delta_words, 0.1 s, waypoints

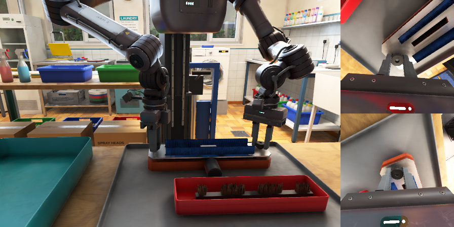R -46 299 612, 0 100 0, 26 0 96, 26. L 281 299 625, 0 100 0, -74 0 67, 26. Base. Camera 366, 0 31 95, 100 0 0

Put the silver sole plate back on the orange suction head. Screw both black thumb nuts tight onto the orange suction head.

R down 1 cw 39 close 26 L left 2 near 2 cw 40 close 26 B500500500
